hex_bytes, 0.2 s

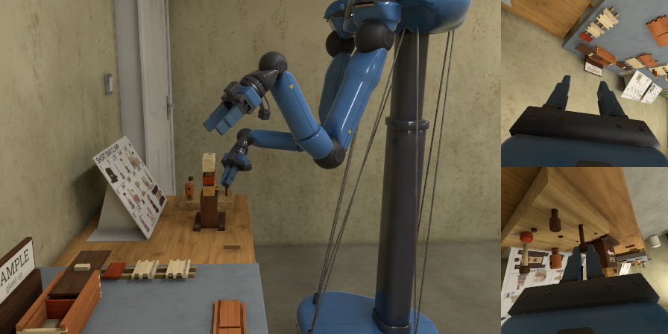R -95 454 1693, -34 68 -65, 89 0 -46, 13. L -86 153 1098, -65 64 -41, 53 -1 -85, 52. Base. Camera 540, 0 23 97, 100 0 0

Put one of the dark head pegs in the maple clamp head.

70482974982E81077EFFF80080080080080080072F800800800
